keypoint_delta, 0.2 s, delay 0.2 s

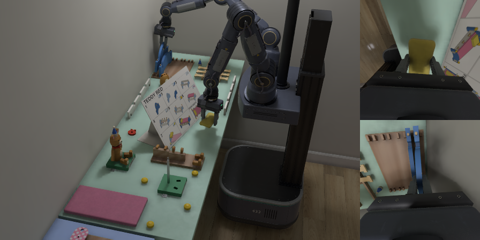R -98 1042 2272, -11 99 3, -96 -12 25, 12. L 140 1133 1638, 0 100 0, -87 0 49, 52. Base. Camera 1191, 0 57 82, 100 0 0

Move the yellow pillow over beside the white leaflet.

R500499500489499503512502497 L499507497504501496496501501 B500500500
